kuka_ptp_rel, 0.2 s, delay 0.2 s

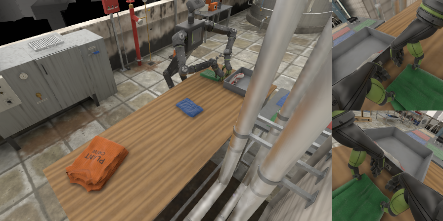R joints 41 31 -62 107 38 -69 53, 435 -34 42, -22 20 -95, 95 28 -16, 37, tips 15 21 124, 21 73 125, 4 73 125, -13 73 122, -27 75 110. L joints 73 39 -102 106 53 -44 64, 438 54 46, -24 -18 -95, -90 40 15, 37, tips 15 -21 124, 21 -72 126, 4 -73 125, -12 -73 121, -28 -75 109. Torso joints 462. Base. Camera 1132 -1570 1113, -50 53 -68, 74 67 -4

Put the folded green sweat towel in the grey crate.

R: PTP_REL {A1 -0.28, A2 -0.29, A3 -0.11, A4 -1.63, A5 0.81, A6 0.70, A7 -0.83}
R: SET_middle({middle_x 0.0, middle_y -1.1, middle_z 0.0})
L: PTP_REL {A1 -0.55, A2 -0.64, A3 -0.29, A4 -1.81, A5 1.53, A6 0.87, A7 -1.39}
L: GRIP(35.7)
L: SET_middle({middle_x 0.0, middle_y 1.1, middle_z 0.0})
